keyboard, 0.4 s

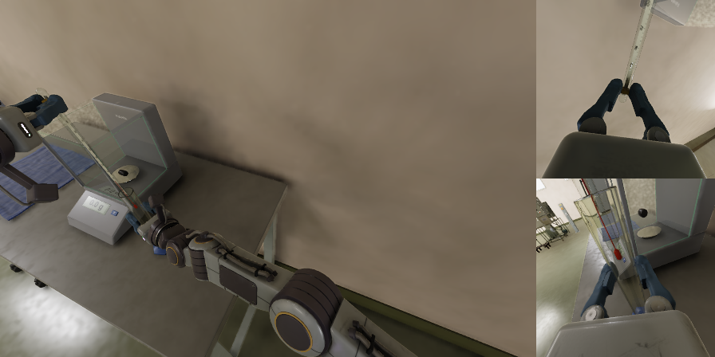R -318 446 317, -82 9 57, 57 0 82, 26. L -315 148 290, -1 12 99, -100 -1 -1, 10. Base. Camera 1527, 0 72 70, 100 0 0

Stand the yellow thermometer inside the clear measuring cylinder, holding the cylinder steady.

R> x2 L> f78 w9 k2 x10
